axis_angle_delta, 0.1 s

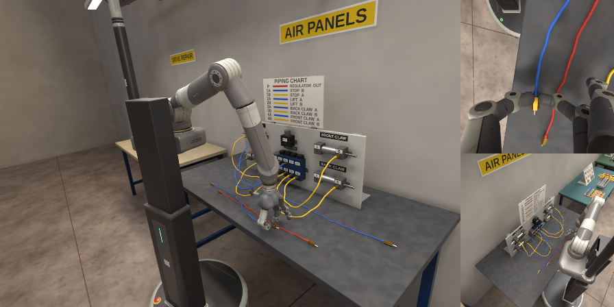R 96 -485 44, 0 0 -100, 100 -5 0, 5, tips 0 -17 159, 30 101 174, 0 11 161, -30 101 174. Base. Camera -700 -995 701, 71 63 -31, 64 -77 -10

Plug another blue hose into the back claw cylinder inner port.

position: 0.0 0.0 0.9; gripper: 0.0; thumb: 0.0 1.8 -1.2; index: 0.0 0.0 0.0; middle: 0.0 -2.8 -2.1; ring: 0.0 0.0 0.0
